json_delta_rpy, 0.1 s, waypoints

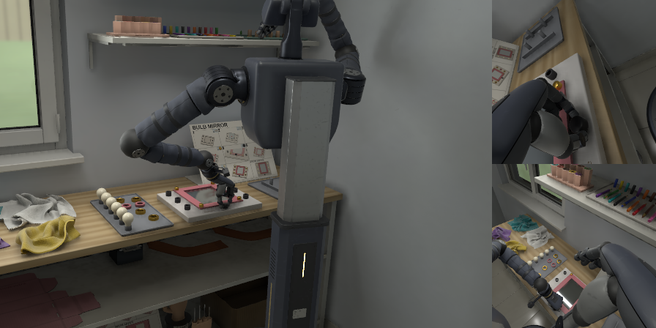R 288 -29 1459, -33 38 -87, 76 65 0, 96, tips 15 -12 123, 21 106 124, 4 106 125, -13 107 122, -28 104 102. L 319 120 803, 0 0 -100, -48 88 0, 12, tips 16 -27 124, 15 -63 125, 6 -45 63, -10 -43 56, -22 -42 51. Base. Camera -1414 618 1503, 91 -30 -28, -30 -95 5

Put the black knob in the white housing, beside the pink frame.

{"right": {"position": {"x": 0.0, "y": 0.1, "z": 0.0}, "rotation": {"roll": 0.0, "pitch": 0.1, "yaw": -0.5}, "thumb": {"thumb_x": 0.0, "thumb_y": 0.1, "thumb_z": 0.0}}, "left": {"position": {"x": 0.1, "y": 0.0, "z": 6.4}, "rotation": {"roll": 0.1, "pitch": -0.2, "yaw": -0.2}, "grip": 0.18, "thumb": {"thumb_x": 0.0, "thumb_y": 4.3, "thumb_z": 0.1}, "index": {"index_x": 0.0, "index_y": -3.7, "index_z": 0.1}, "middle": {"middle_x": 0.0, "middle_y": -0.1, "middle_z": 0.0}, "ring": {"ring_x": -0.2, "ring_y": -0.4, "ring_z": -0.3}, "little": {"little_x": 0.4, "little_y": 0.1, "little_z": 0.1}}, "base": {"forward": 0.3, "left": 0.0, "turn_left": 0.0}}
